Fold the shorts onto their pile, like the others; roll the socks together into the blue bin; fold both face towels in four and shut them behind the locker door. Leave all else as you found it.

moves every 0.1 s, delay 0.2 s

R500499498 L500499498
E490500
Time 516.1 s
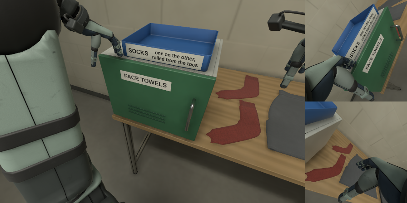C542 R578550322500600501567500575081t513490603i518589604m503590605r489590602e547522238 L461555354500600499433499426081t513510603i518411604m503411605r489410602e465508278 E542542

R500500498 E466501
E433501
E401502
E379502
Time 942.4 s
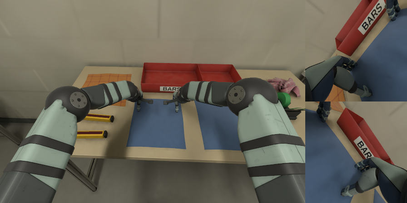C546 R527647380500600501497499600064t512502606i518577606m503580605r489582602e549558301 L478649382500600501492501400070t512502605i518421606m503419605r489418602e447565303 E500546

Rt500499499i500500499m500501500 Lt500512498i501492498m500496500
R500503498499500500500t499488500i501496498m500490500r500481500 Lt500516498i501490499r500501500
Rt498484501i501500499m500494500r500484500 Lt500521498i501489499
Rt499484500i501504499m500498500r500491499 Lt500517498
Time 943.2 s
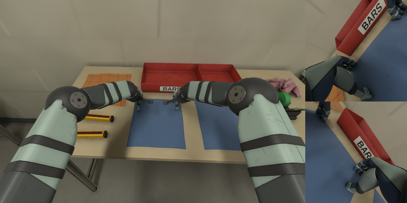C546 R527647380500600501498499600041t513513604i518567605m503567605r489568602e549558301 L478649382500600501492501400076t513509603i518419605m503420605r489419602e447565303 E500546

R500500500500500500500t500497500i500509499m500514499 L500500499500500500500t500495501
Rt500503501i500500501 Lt500495501
Ri500496501
Ri500495501m500501500 Lt500496501
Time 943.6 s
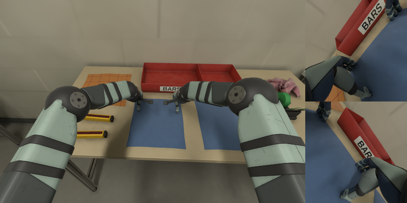C546 R527648380500600501498499600077t512495604i518585604m503584604r489580602e549558301 L478649382500600501492501400072t513504604i518420606m503420605r489419602e447565303 E500546

Rm500495501 Lt500496501m501499501
Rm500493501 Lt500498500i500499500r500501500
R500501498m500493501 L499503498499500500500t500489501i500505501m500503500
R500502498499500500500m500495501 L499504498498501500500t501476500i499513501m500507499r500503500
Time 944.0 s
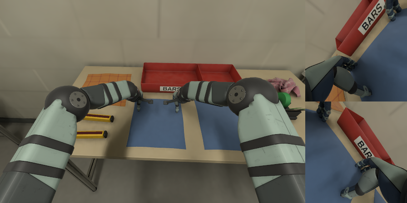C546 R527648380500600501498499600073t512498604i518581605m503587604r489580602e549558301 L478649382500600501492501400070t513502605i518420606m503420606r489419602e447565303 E500546

Rm500496501 Lt502462496i499521500m500512499
Rm500495501 Lt503460492i499521498m500513499
Lt502474493i500514498m500508499
Lt499514501i501500499m500505500r500514500
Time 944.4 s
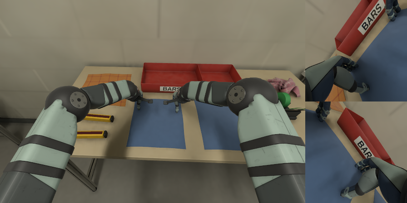C546 R527647380500600500498500600070t513498604i518580605m503582605r489580602e549558301 L478649382500600500492500400035t513479605i517434606m504429605r490422602e447565304 E500546

Rm500496500 Lt498526505i501492500m500500501r500510500
Lt498527504i501486500m500495501r500504500
L500504497t499520501i501482499m500491500r500494500
Rm500497501 Lt499521500i500485499m500487500r500491500
